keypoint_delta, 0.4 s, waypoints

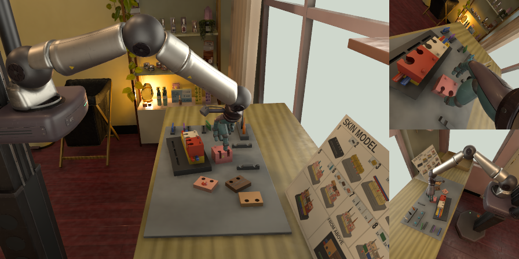R 79 531 989, 0 100 0, -24 0 97, 63, tips 15 8 124, 24 85 125, 6 86 125, -10 40 66, -21 39 59. Base. Camera 615, -2 43 90, 100 4 0

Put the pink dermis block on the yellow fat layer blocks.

R498528501500500504503499496t500499500i500500500m500500500r500500500l500500500 B500500500
